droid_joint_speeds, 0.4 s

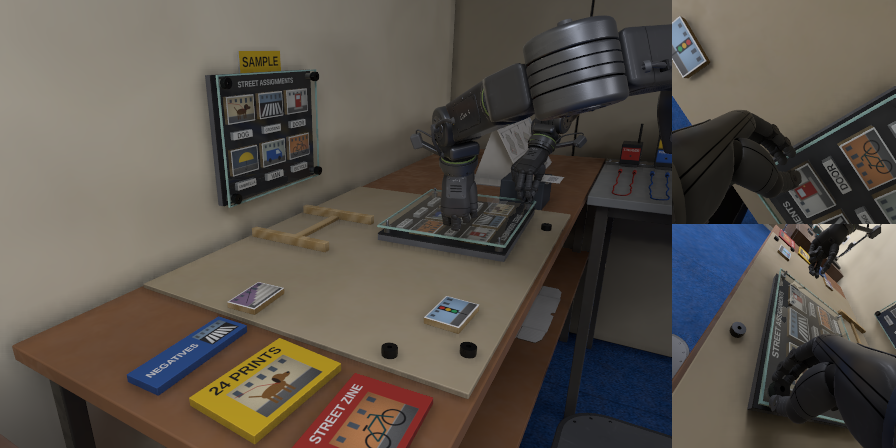R joints 89 62 -121 130 65 -30 4, 359 -133 59, -1 -1 -100, 33 94 -2, 13, tips 10 27 104, 20 51 104, 5 54 105, -8 36 47, -19 35 42. L joints 90 68 -109 118 91 -60 149, 430 207 99, 13 -79 -60, 15 -59 80, 14, tips 13 -26 104, 20 -52 105, 6 -53 106, -8 -34 55, -18 -33 50. Torso joints 724. Base. Camera 133 1095 394, 51 -79 -32, -84 -54 -2

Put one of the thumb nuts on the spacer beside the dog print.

[-0.43, 0.01, 0.37, 0.22, -0.88, -0.61, 1.32, 0.86, -0.008, -0.038, 0.012, 0.003, 0.017, 0.005, 0.001, 0.028, 0.011, 0.000, 0.000, 0.000, 0.000, 0.000, 0.000, 0.00, 0.00, 0.00, 0.00, 0.00, 0.00, 0.00, 0.83, 0.000, 0.000, 0.000, 0.000, 0.000, 0.000, 0.000, 0.000, 0.000, 0.000, 0.000, 0.000, 0.000, 0.000, 0.000, 0.000, 0.000, 0.000, 0.000]
